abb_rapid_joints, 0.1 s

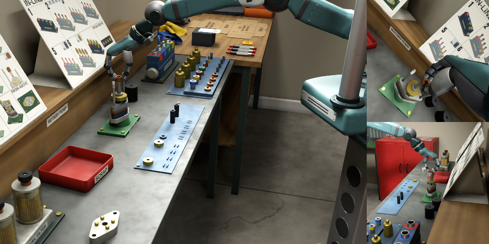R joints -66 60 48 33 -1, 366 718 978, 2 2 -100, 40 92 3, 14, tips 15 33 124, 21 61 125, 4 62 125. Torso joints 637. Base. Camera -1018 938 1472, 86 -28 -42, -29 -96 3
MoveAbsJ [-65.9,60.0,48.1,33.3,-0.9], vmax, fine, tool0;
g_MoveTo 13.8;
Set_thumb [14.6,32.8,123.8];
Set_index [21.3,61.5,124.8];
Set_middle [4.2,61.8,125.0];
Set_torso [637.2];
Set_base [0.0,0.0,0.0];

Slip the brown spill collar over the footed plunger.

MoveAbsJ [-65.9,60.3,48.4,32.5,-0.9], vmax, fine, tool0;
g_MoveTo 0.5;
Set_thumb [14.6,46.1,119.6];
Set_index [20.9,52.6,122.0];
Set_middle [4.6,55.7,122.3];
